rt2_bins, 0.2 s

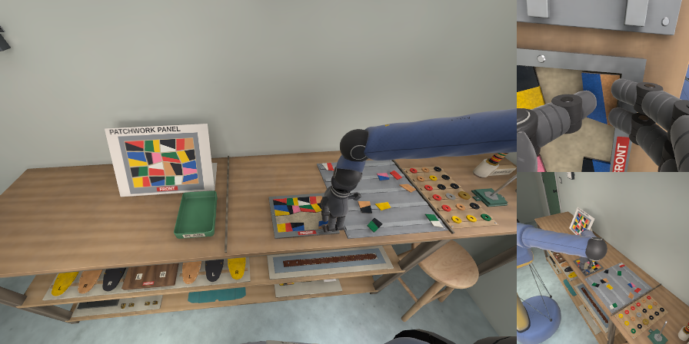R 543 -312 26, 0 0 -100, -100 -3 0, 12, tips 0 -18 177, 15 17 178, -15 17 178. Base. Head -5 45. Camera 137 -14 730, 71 -5 -71, -8 -100 0

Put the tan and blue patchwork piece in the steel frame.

0 128 127 128 128 128 128 255 128 128 128 128 128 128 128 128 128 128 128 128 128 128
